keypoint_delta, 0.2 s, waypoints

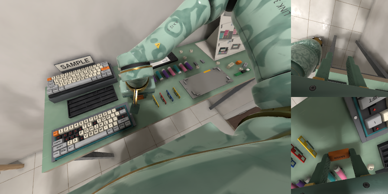R -28 381 222, -2 98 18, -98 1 -17, 41. L -504 320 -44, 0 100 0, -41 0 91, 30. Base. Head -24 60. Camera 441, 0 87 50, 100 0 0

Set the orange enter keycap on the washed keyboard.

R462501456487501505501501489 L500500500500500500500500500 B500500500 E500500
